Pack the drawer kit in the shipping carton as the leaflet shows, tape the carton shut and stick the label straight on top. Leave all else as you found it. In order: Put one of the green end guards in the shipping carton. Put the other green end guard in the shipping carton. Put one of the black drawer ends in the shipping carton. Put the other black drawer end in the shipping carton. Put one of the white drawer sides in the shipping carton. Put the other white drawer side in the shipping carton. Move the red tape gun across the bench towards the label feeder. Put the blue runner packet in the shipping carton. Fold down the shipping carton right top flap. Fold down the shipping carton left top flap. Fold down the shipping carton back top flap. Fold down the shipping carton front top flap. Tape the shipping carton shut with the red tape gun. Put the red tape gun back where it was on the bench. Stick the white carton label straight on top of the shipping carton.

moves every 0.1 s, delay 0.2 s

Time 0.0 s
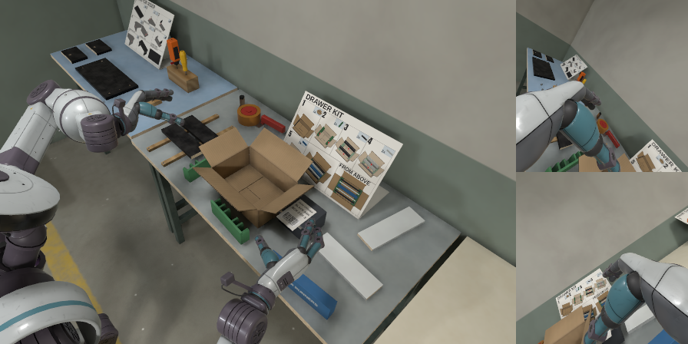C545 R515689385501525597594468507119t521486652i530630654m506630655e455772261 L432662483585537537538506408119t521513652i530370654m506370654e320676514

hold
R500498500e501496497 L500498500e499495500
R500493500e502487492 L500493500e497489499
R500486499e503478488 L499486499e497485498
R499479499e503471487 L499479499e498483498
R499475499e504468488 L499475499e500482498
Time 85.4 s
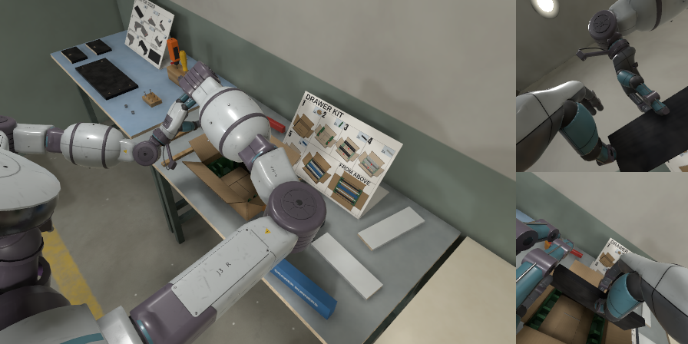C545 R481679479501600500577499564010t522543652i530573654m506574653e515645362 L457672499579507561494600497085t522495653i530390655m506390654e300671461

R482542485496499497500t503529488i499480492m501491496 L494497514488501516500
R486537489497499498500e497516501 L494500515487500516500
R492531494497499498500e497511502 L494500515487500516500
R497526498498500498500e496508503 L495499514488501515500
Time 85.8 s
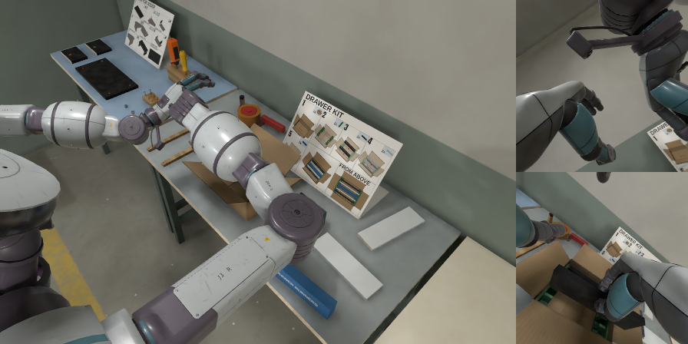C545 R473698471507600495576498565010t522543652i530573654m506573653e515653362 L455667505575537556470593479084t521494653i530390655m506390654e293655460

R499523500498500498500 L495499513489501514500
R500517501 L495499513489501513500
R500510500 L495500513489501513500
L496499513490500513500
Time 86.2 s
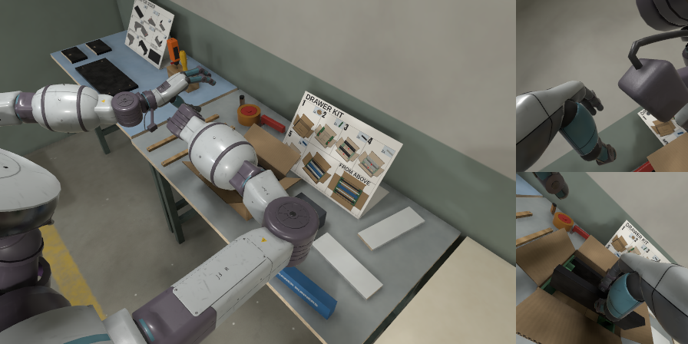C545 R472709471510599492575498566010t522543652i530573654m506573653e513657363 L453668510565560547451580466084t521494653i530390655m506390654e290648459

L497499513490500513500
L497500512490500513500
L496500514489501513500
L496501515488501514500
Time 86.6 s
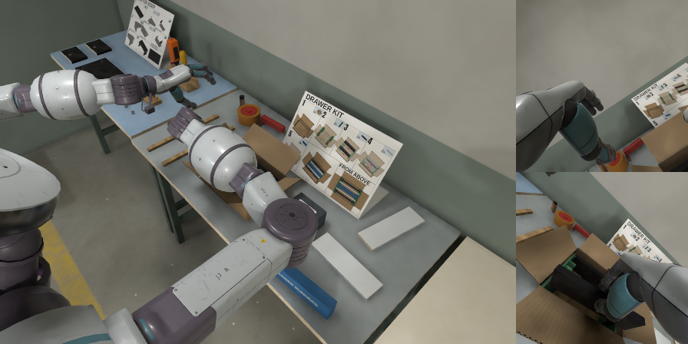C545 R472710470510599492575498566010t522543652i530573654m506573653e513659363 L451669515553577537437564456084t521494653i530390655m506390654e292647460

L496501516488501515500e519504512
L497502515488501515500e524505514
L498500514489500514500
L498502511490500512500
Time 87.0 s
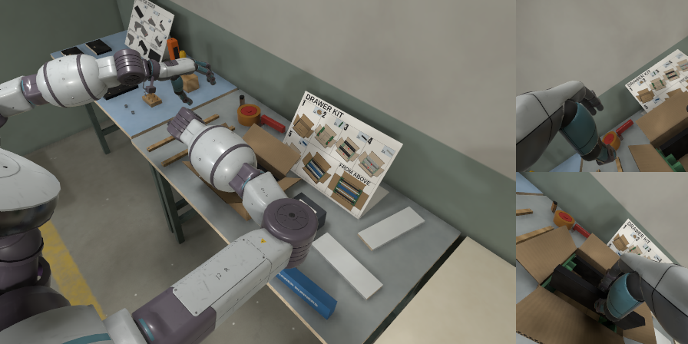C545 R472710471510599492575498566010t522543652i530573654m506573653e513659363 L449670520537590523426543449084t521494653i530390655m506390654e298649463

L498501508493500509500
L499500504496500505500
L499500501499500502500
Rt502529488
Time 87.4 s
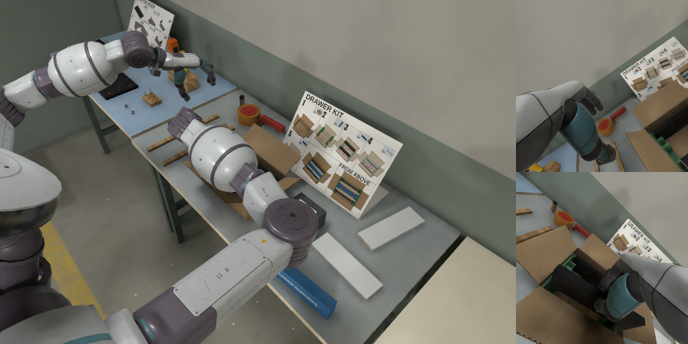C545 R472710471510599492575498566010t522543652i530573654m506573653e513659363 L448671524523597511420525445084t521494653i530390655m506390654e307651468

hold
R500500500
R500503500499499500500
R501507500500498499500
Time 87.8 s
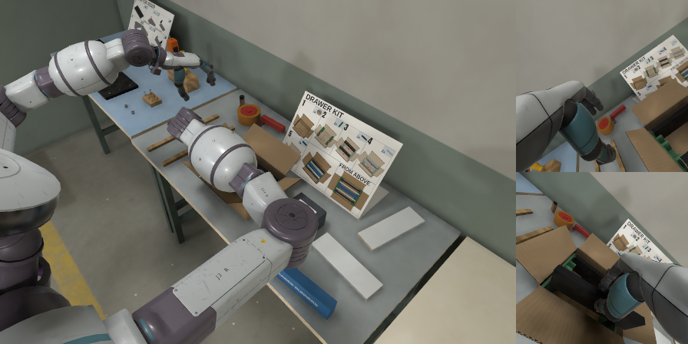C545 R472710470510599492575498566010t522543652i530573654m506574653e513659363 L447671524522597511420524445084t521494653i530390655m506390654e308652468

R501511500500498499500
R501513499
R498512501500499500500
R496509504
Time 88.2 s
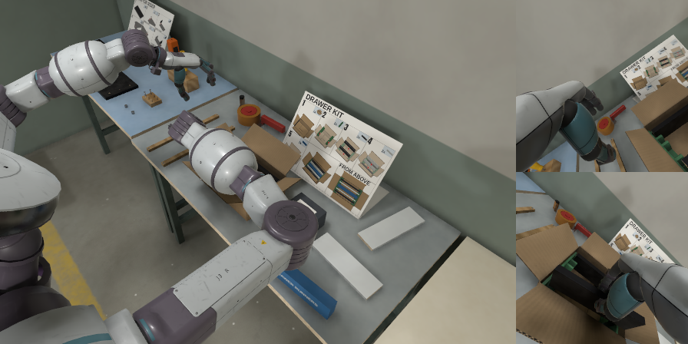C545 R472714471511599491574498567010t522543652i530573654m506574653e513660362 L448671524522597511420524445084t521494653i530390655m506390654e308652468

R496505505 L500499500
R497502503501500501500
R499501501
R500502499502500502500
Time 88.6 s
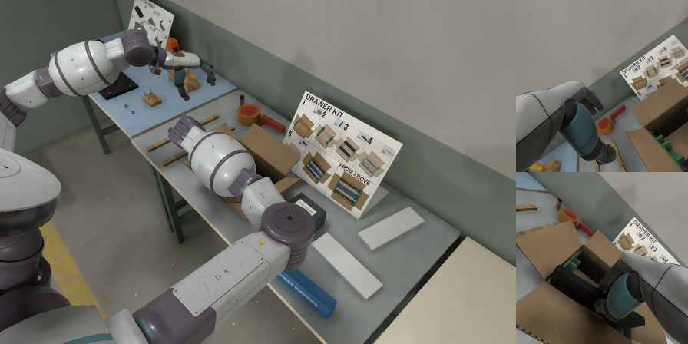C545 R471717472511599492573498568010t522543652i530573654m506574653e512662363 L448671524522597511420524445084t521494653i530390655m506390654e308652468

R501502498
R501502498502500502500e505500495
R501501499
R501502499502500501500
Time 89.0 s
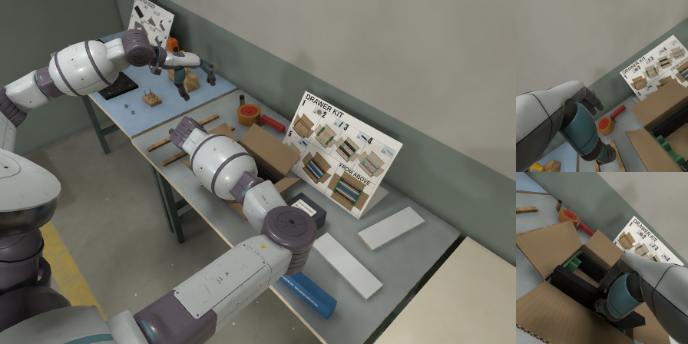C545 R471718471509599494573498568010t522543652i530573654m506574653e513664362 L448671524522597511420524445084t521494653i530390655m506390654e308652468

R501502499502500502500
R501502498502500502500
R501501499
R501501499501500501500
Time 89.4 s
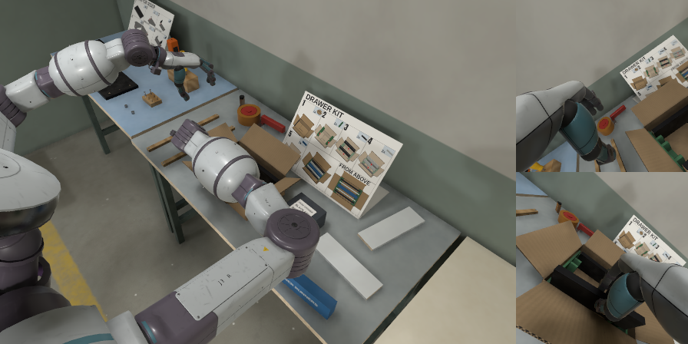C545 R472719471507600496573498568010t522543652i530573654m506574653e514664360 L448671524522597511420524445084t521494653i530390655m506390654e308652468

R502501499502500501500
R502502498502500502500t501528488
hold
R501501499501500502500
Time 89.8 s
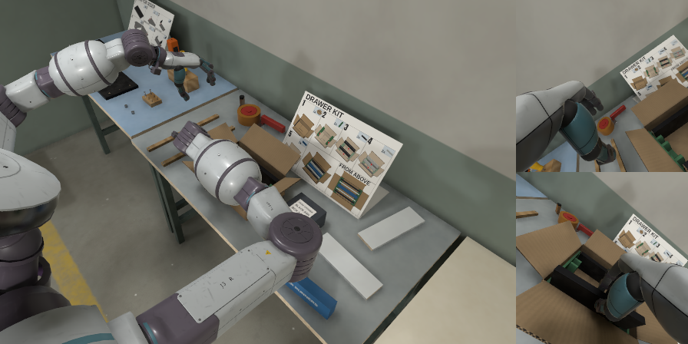C545 R472720471505600498573497568010t522543652i530573654m506574653e516665359 L447671524522597511420524445084t521494653i530390655m506390654e308652468

R501503499
R501506498501500501500
R501509498
R501511498t502529488i499479491
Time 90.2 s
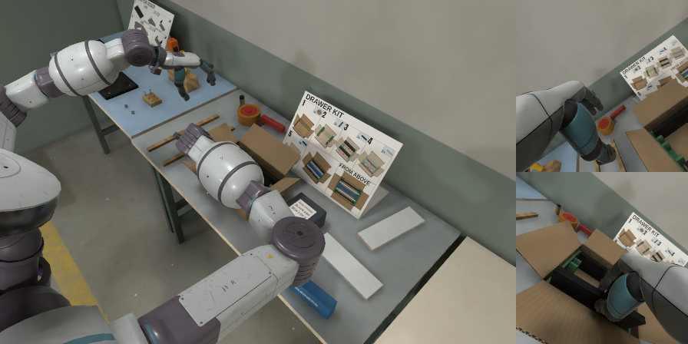C545 R473721470503600500573498568010t521543652i530573654m506574653e517667357 L448671524522597511420524445084t521494653i530390655m506390654e308652468

R501509498
hold
hold
R502487499
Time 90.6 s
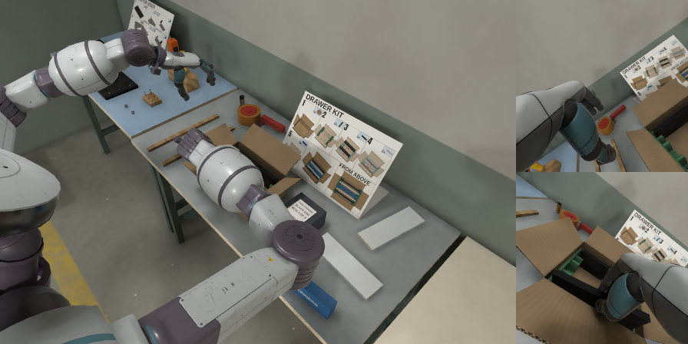C545 R472724470503600500573498568010t521544652i528573654m506574653e517669356 L447671524522597511420524445084t521494653i530390655m506390654e308652468

R501472500i501478490e503484501
R500462502499500499500e501476506
R497466502497500498500e497477510
R498480502e497486508
R499491502
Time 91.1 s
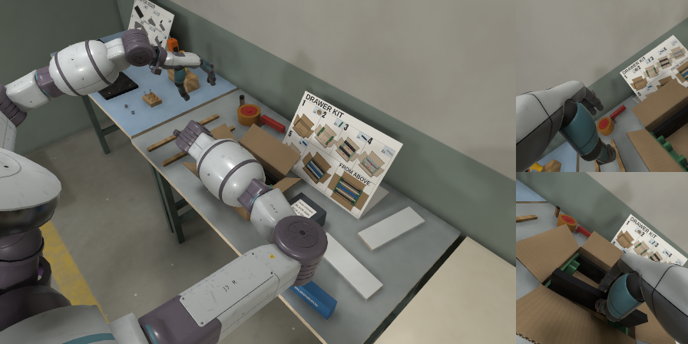C545 R473715470503600500573498568010t520543652i529573654m506574654e517664357 L448670524522597511420524445084t521494653i530390655m506390654e308651468

hold
R500499499
hold
R499500500500501500500
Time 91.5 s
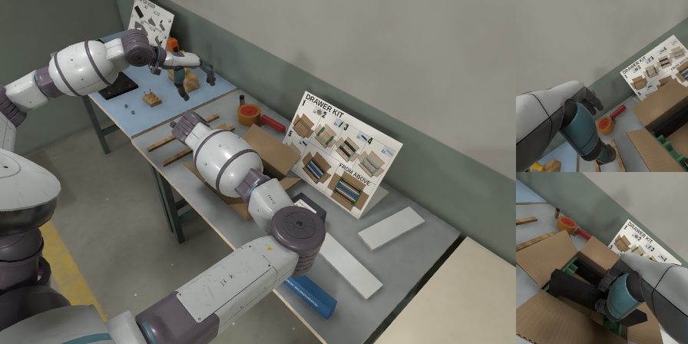C545 R472710471505600497573498568010t520543652i530573654m506574654e517660359 L447671524522597511420524445084t521494653i530390655m506390654e308652468

R499502500500502499500
R500503500499502499500
R500504500499503499500
R500503501499503499500
